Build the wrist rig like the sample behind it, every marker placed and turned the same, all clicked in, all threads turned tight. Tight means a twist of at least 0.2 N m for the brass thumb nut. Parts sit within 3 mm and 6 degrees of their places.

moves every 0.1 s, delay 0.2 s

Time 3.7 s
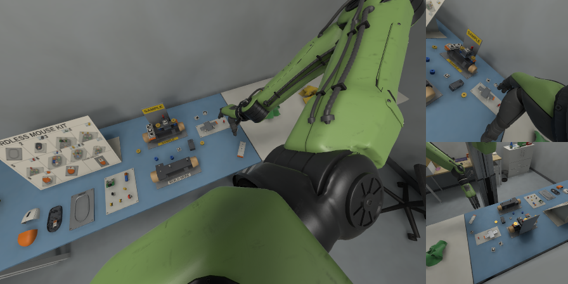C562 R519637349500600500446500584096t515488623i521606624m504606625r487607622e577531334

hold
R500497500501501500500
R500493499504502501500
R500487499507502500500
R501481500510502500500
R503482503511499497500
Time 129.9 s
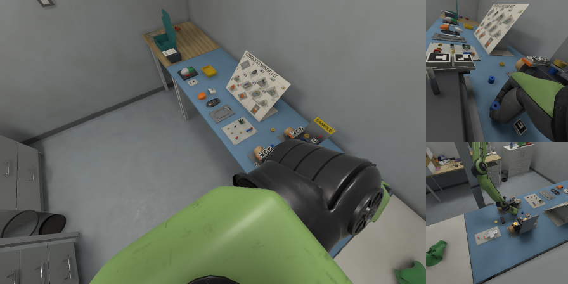C562 R605706335471596505517500599005t515531624i516560625m506544571r490540563e602602269

R500484500499495501500m500500497r500500497
R500477501499492501500
R499473502498489501500m500500497r500501497
R497472503499486501500
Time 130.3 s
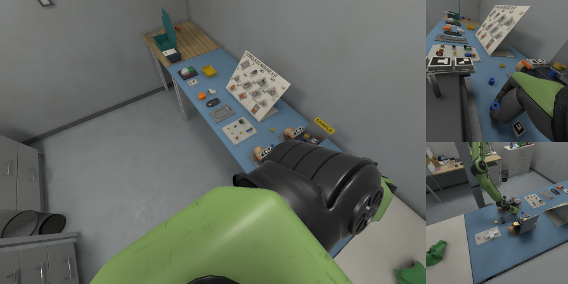C562 R605703335470595504514501599005t515532624i516560625m506544568r490541560e604598270

R495473504500483501500m500500497r500501498
R493476503501482500500
R492478502501482500500
R491479500501482501500m500501499r500501499
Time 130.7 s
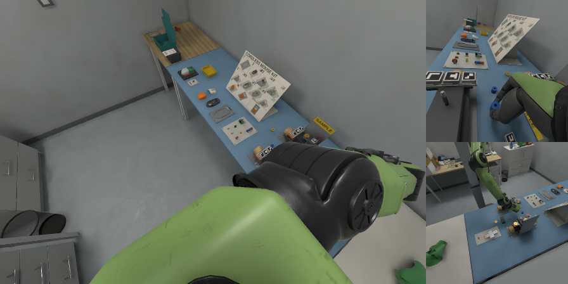C562 R604692336469595496494502600005t515532624i516560625m506544565r490542557e610587274

R490480499501482501500
R489481498501482501500
R488481497500482502500
R487482495500482502500
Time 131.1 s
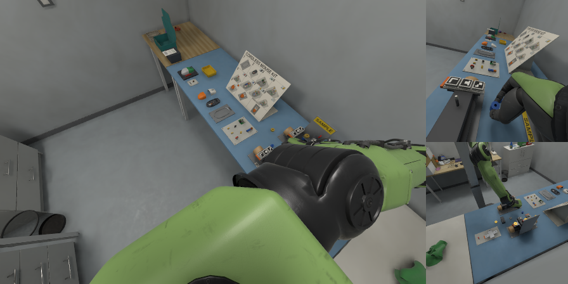C562 R600683336471595488465501594006t515532624i516560625m507545563r490543556e613577282

R486485494500482502500
R484487491500482502500
R483489488500482502500
R483492487500483502500
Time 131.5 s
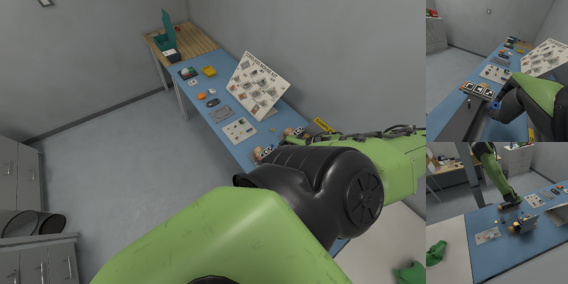C562 R594676333473594481442499581006t515532624i516560625m507545563r490543556e613571288

R483493486501485502500
R486495488501488501500
R488495490501490501500
R491497492500492501500
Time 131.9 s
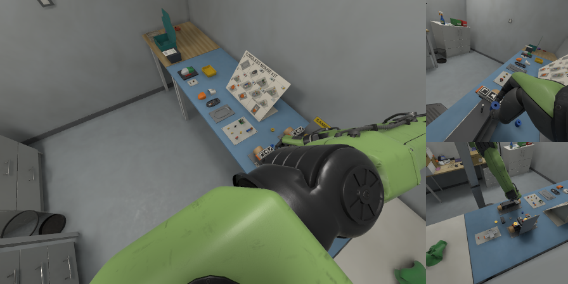C562 R588673328475594476425497566006t515532624i516560625m507545563r490543556e613567291

R493498493500494501500
R495498495500496501500
R497499496500497501500
R498499498
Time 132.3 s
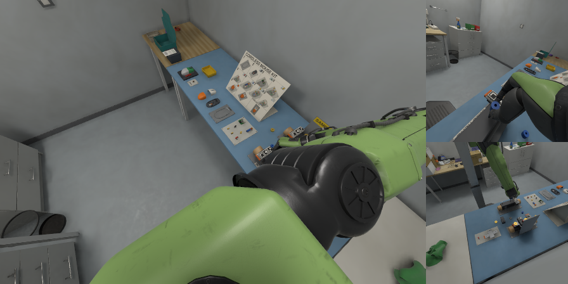C562 R584672324477594474418496558006t515532624i516560625m507545563r490543556e612565293

hold
hold
hold
hold
hold
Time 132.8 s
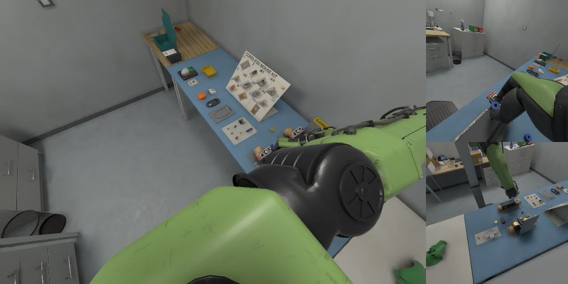C562 R583672324477594474417495556006t515532624i516560625m507545563r490543556e612565293

R500502500501500499500
R500504501501501498500
R500504501501501498500
R500503500500501498500
R500503500
R500502500500501499500
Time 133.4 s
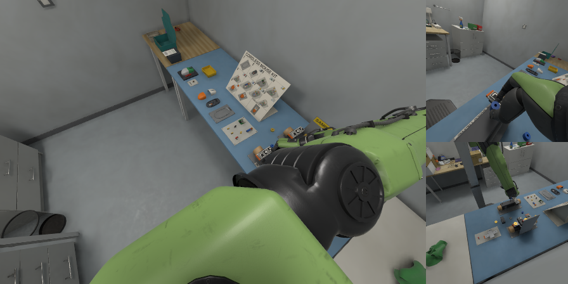C562 R584673324479594475418496557006t515532624i516560625m507545563r490543556e612565293

hold
hold
R500500500
hold
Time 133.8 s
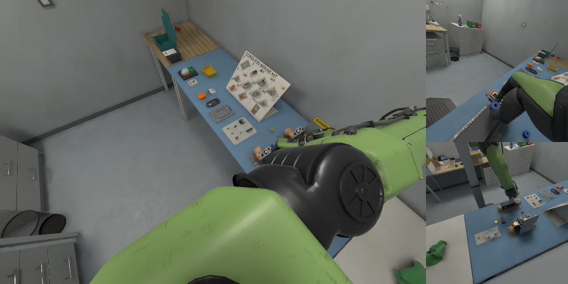C562 R584674324480595475418498558006t515532624i516560625m507545563r490543556e612565293

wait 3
R500501500500500499500
R500501500500501499500
R499502500500501499500
R499502499500501499500
R499502499500501499500
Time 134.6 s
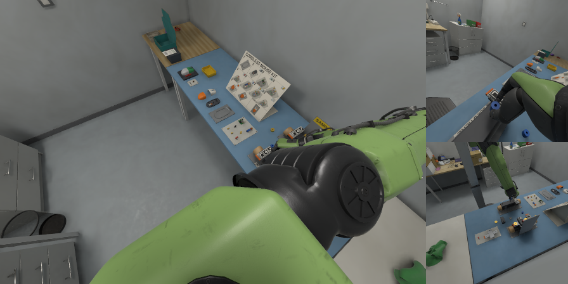C562 R584674324481595476419498559006t515532624i516560625m507545563r490543556e613565293

R499503500501501498500
R499504500501502498500
R499504500501503498500
R500504499500504499500
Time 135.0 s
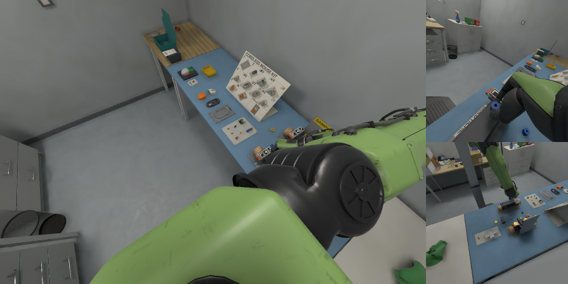C562 R584675324482596477420500560006t515532624i516560625m507545563r490543556e613566292

R500505499500506499500
R500505499500507500500
R500505500500507500500
R501505500500506500500
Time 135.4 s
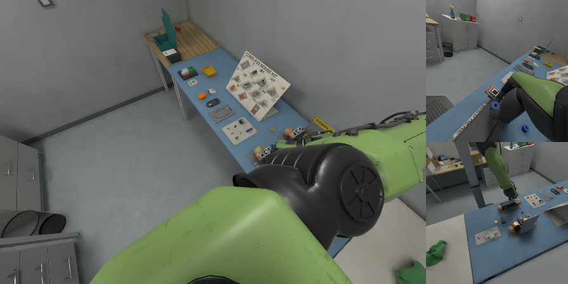C562 R584677324482596478423501564006t515532624i516560625m507545563r490543556e613567290

R500505500500506500500
R500505500500506500500
R500505500500506500500
R500505500500506500500
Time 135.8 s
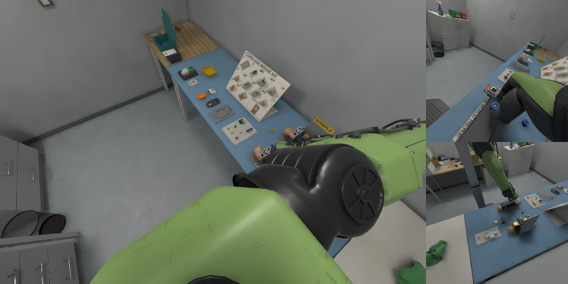C562 R584679324480596480431501572006t515532624i516560625m507545563r490543556e614570286

R500506500500506500500
R500506499501506500500
R500505499500505500500
R500505500500505500500
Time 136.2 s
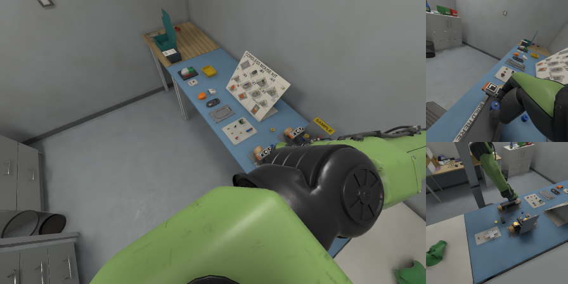C562 R584681324478596481436501577006t515532624i516560625m507545563r490543556e614572284

R500505500500505500500
R500503500500504500500
R500501500
hold
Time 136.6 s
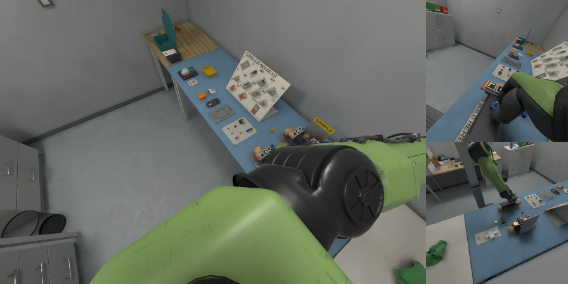C562 R584684324477596483442500582006t515532624i516560625m507545563r490543556e614574280

hold
hold
R500500500500499500500t502519494i503484495
R500499500t502515495i502487496
Rt500505499i500496499
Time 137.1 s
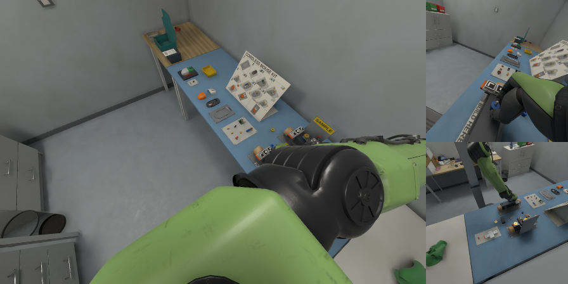C562 R584684324477596484443500582006t515532624i516560625m507545563r490543556e614575280

Rt500499500i499500499
Rt500497500i500502500
Rt500496500i500503500
Rt500496500i500504500
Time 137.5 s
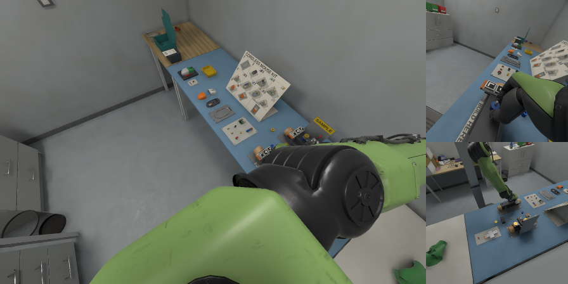C562 R584684324477596483443501582008t515530624i516562625m507545563r490543556e614574281

Rt500495500i500506500m500498503r500498504
Ri499505500m500499503r500497506
Ri499504500m500499509r500498507
Rm500499507r500500506
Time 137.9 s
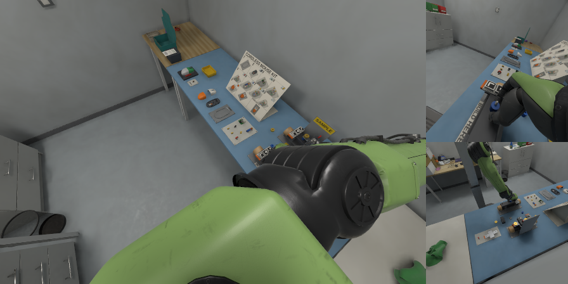C562 R584684324477596483443501582015t515525624i516567625m507544565r490541558e614574280

R500499500500499500500m500498504
R500496500499497500500m500500502r500500502
R500491501498495501500r500500501
R500485503496493503500
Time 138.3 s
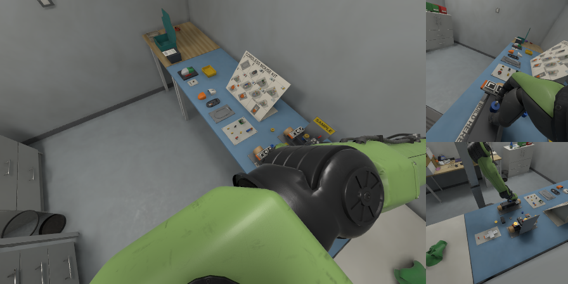C562 R584683324477596483442501582017t515524624i515570625m507542572r490540565e614574281

R502480508495491505500t500498500i500501500m500501502
R507476521495493504500
R510473535495496501500
R511474544496500498500
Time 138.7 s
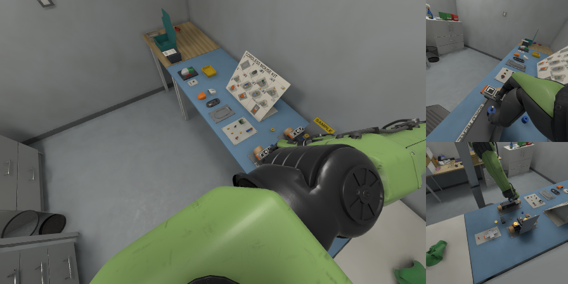C562 R585675328475593474433502574019t515523624i515571625m507543574r490540566e613568291

R510477546498503496500
R510483544500509495500
R510490539502513495500
R510500527503516496500
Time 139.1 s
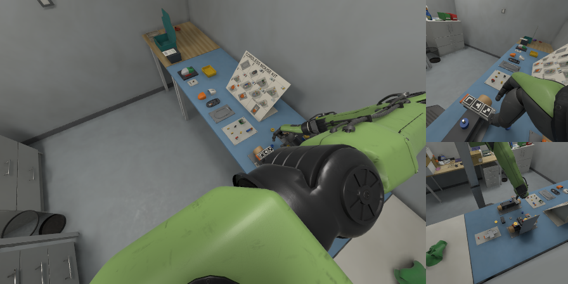C562 R590666346477593471437508577020t515522624i515571625m507543574r490540566e609562302

R510508515503518497500
R510514507503519498500
R509515505503518498500
R509515504503518498500
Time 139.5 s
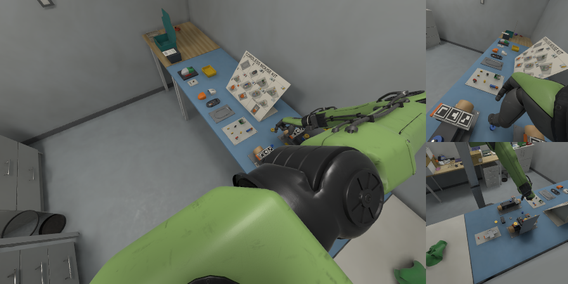C562 R593667355476595479455508589020t515522624i515571625m507543574r490540566e609563301

R508514503502518499500
R508515502502519499500
R508515502502519499500
R507515501502518499500
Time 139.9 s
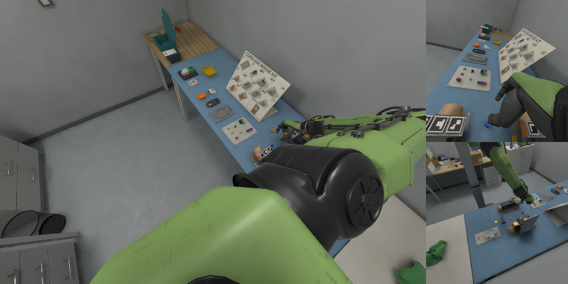C562 R597673357474596489480506598020t515522624i515571625m507543574r490540566e611569295

R507515499502518500500
R506515498501518500500
R505515498501518500500
R504515497501518500500
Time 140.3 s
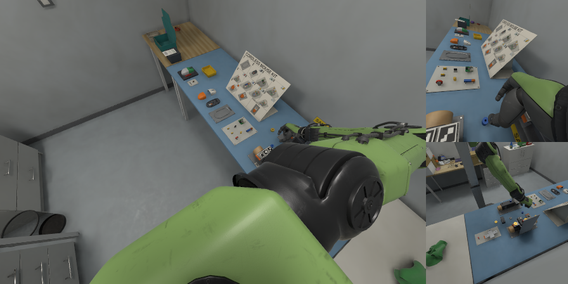C562 R600680357473596498506504600020t515522624i515571625m507543574r490540566e611576289

R503516496501518500500
R503515495500517500500
R502513495500516500500
R501511495500513501500
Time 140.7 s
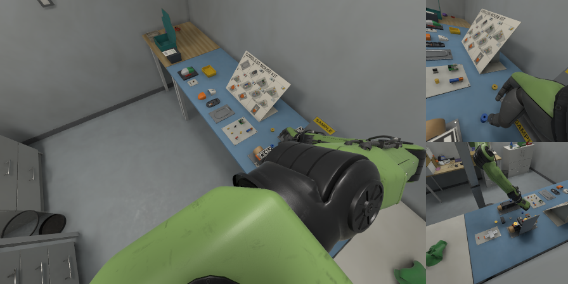C562 R602686356473596506532503595020t515522624i515571625m507543574r490540566e610583283

R499509496500510501500
R500507497500508500500
R499505497500506500500
R499503498500504500500
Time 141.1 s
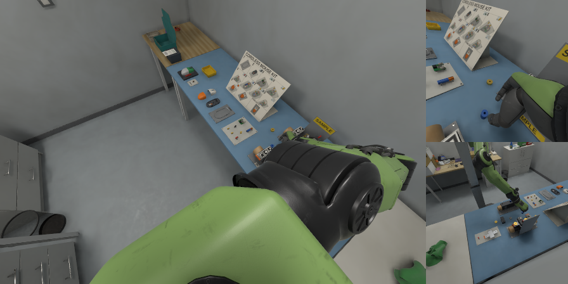C562 R602691354474596511549503587020t515522624i515571625m507543574r490540566e608589279

R499502498500503500500
R500502499500502500500
hold
hold
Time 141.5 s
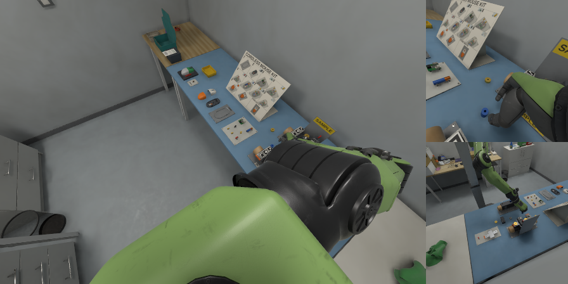C562 R602692353474596512553504585020t515522624i515571625m507543574r490540566e608590278

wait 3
R499504501501500500500
R498510503
R496518505502501500500
R493523505502501499500
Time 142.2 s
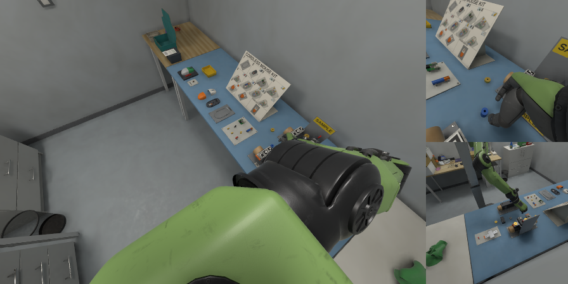C562 R602693354474596513554503584020t515522624i515571625m507543574r490540566e606594277

R493522504502501499500
R494517504501501500500
R496513503501502500500
R496510501
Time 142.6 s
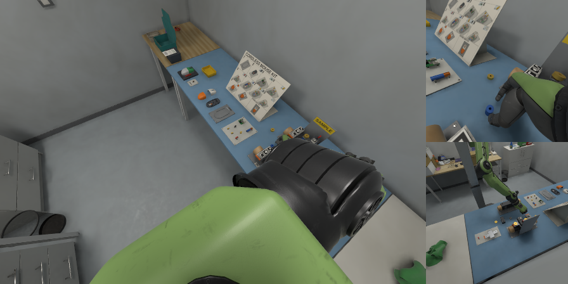C562 R600701355475596516554501584020t515522624i515571625m507543574r490540566e600602276

R497508501500501499500
R498506501
R500503501500501500500
hold
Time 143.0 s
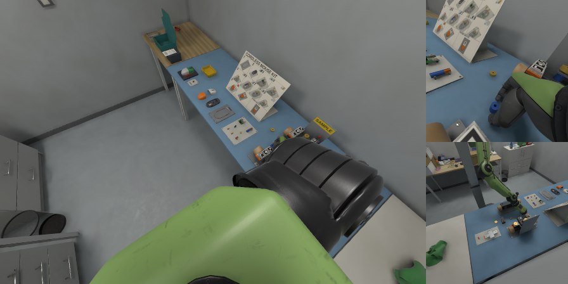C562 R598706356475595517556500583020t515522624i515571625m507543574r490540566e595607277

hold
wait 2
Rt500508500i500492500
Rt500502500i500498500
Rt500507499i501494499m500500499r500500499
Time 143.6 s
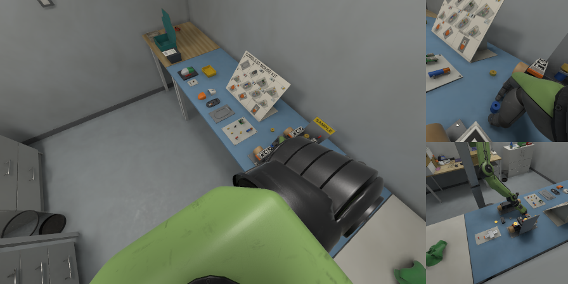C562 R598706357475595517557500582020t515522624i515571625m507543574r490540566e594608277

Rt500504500i500495500m499500500r500500501
Rt500503500i500496500r500500501
Rt500502501i500497501
Rt500503500i500497500
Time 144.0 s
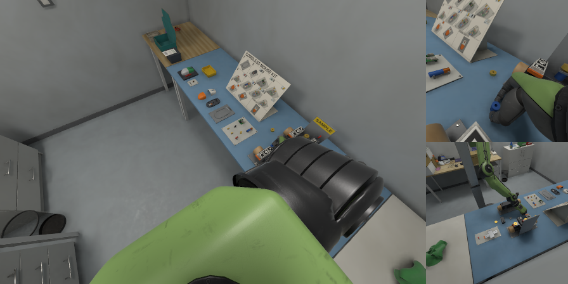C562 R598706357475595517557500582010t515529624i516564625m506543574r490540565e594608277

Rt500501500i500499500
Rt500505499i501494498m500500499r500500499
Rt501510497i502489496m500500497r500500497
Rt501513496i502487496
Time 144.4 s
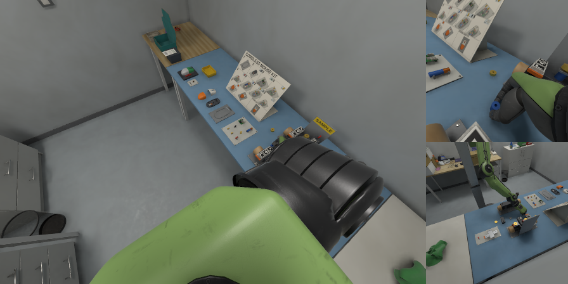C562 R599706357475595517557500582007t515530624i515562626m506543574r490540566e594608277

Rm500500497r500500497
Rm500500497r500500497
Rm500500497r500500497
R500495500500499500500m500500497r500500497
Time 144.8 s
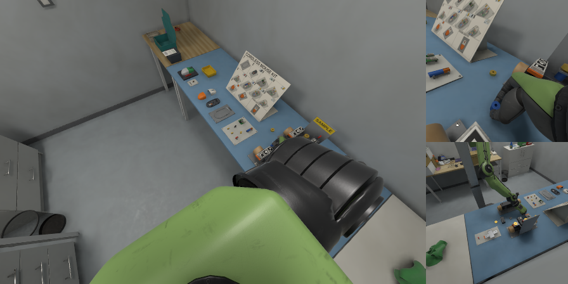C562 R599706357475595517557500582005t515532624i516560625m506544571r490540563e594608277

R500488500500498500500
R501477502500496500500m500500497r500501497
R503468504501493500500
R501461507501488500500m500500497r500501498
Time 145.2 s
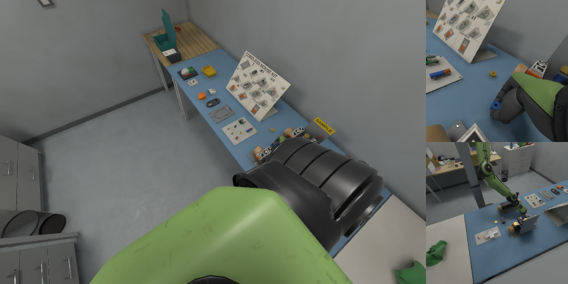C562 R599704357475595517556500583005t515532624i516561625m506544568r490540560e596606277

R496460509500484500500
R491463509499482500500t502511497m500501498r500501499
R486468506498481501500
R481473502496481502500
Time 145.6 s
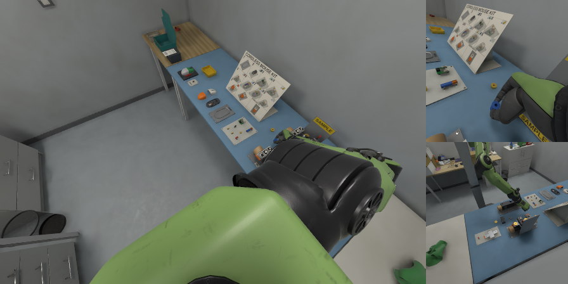C562 R599690359473595513542499591005t515532624i516561625m506544564r490542557e606591281

R478477498495481502500
R476481495494482502500
R474484491492482502500
R472487487491483502500
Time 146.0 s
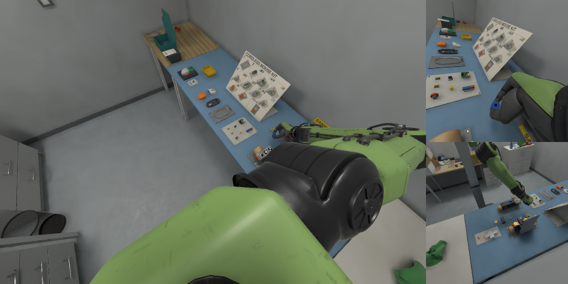C562 R591678360470595501516504599006t516532624i516560625m506545563r490542556e611575290

R472489484490483503500
R474492483490485503500
R479494483491488502500
R484496486493491502500
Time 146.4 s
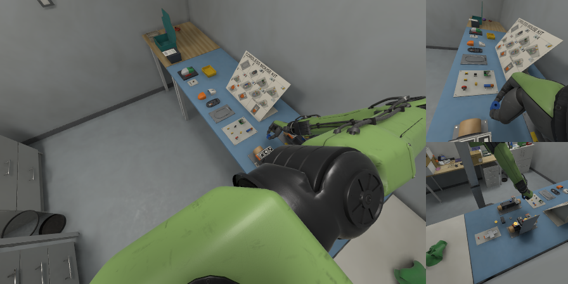C562 R580672354469593482491516598006t516532624i516560625m506545563r490543556e609564301

R488497488495493502500
R493498492496496501500
R497499496498498500500
hold
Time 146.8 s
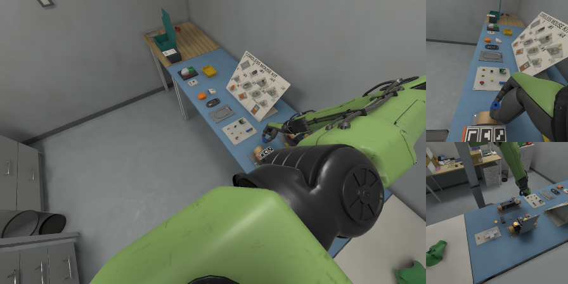C562 R572670347470589467476526593006t516532624i516560625m506545563r490543556e606558308

hold
B500500499
B500500490
B500500475
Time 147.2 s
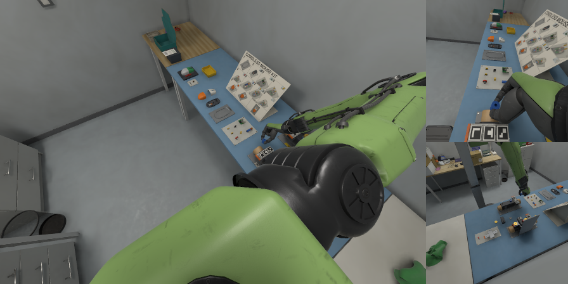C562 R572670347470589466475528593006t516532624i516560625m506545563r490543556e606558308

B500500457
R502500499 B500500444
B500500434
R501500499 B500500430
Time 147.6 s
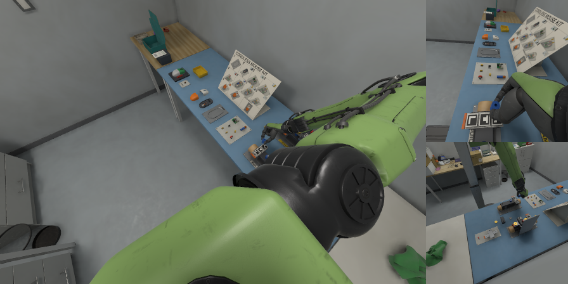C562 R572670347471589465475528593006t516532624i516560625m506545563r490543556e604558310

R500500499 B500500431
B500500439
R499500500 B500500450
B500500466
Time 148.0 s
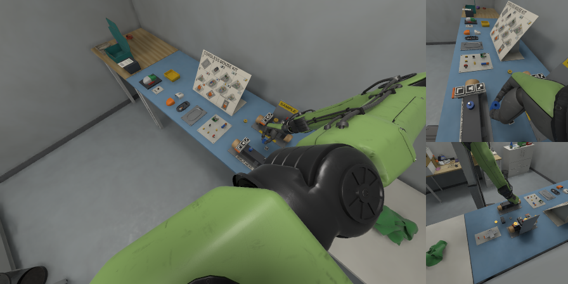C562 R573670347470589466475527593006t516532624i516560625m506545563r490543556e604558311

R498500501 B500500484
R497499501
hold
hold
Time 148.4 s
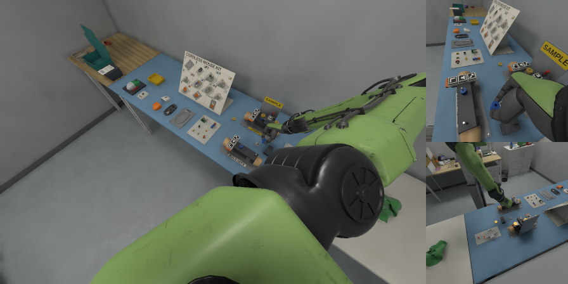C562 R572670347470589466475527593006t516532624i516560625m506545563r490543556e605558308

hold
hold
R499501496501498500500
R497502493502495500500
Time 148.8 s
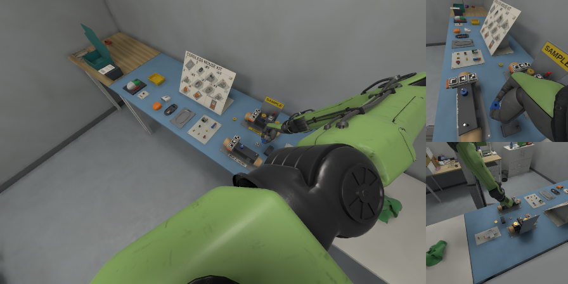C562 R572670347470589466475527593006t516532624i516560625m506545563r490543556e606558308

R494502490503491501500
R493502487504488501500
R492502484506485502500
R490502483507483502500
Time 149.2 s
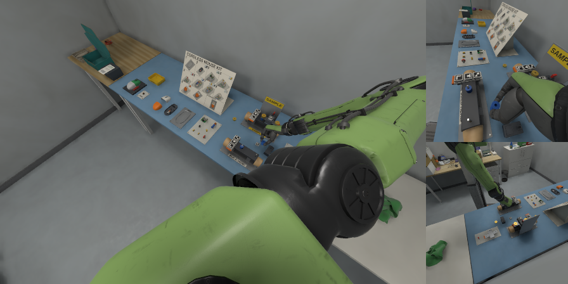C562 R571671344473590466466524591006t516532624i516560625m506545563r490543556e607559307

R489502483507483502500
R489501484508483502500
R489501485508484503500
R491500487507486503500
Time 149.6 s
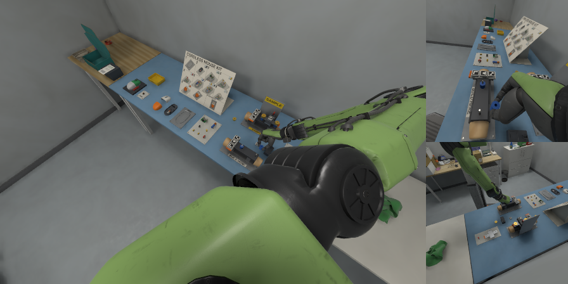C562 R567672337478593469445515582006t516532624i516560625m506545563r490543556e608561303

R493500489506489503500
R493500492505491502500
R494500494504493501500
R496500496503495501500
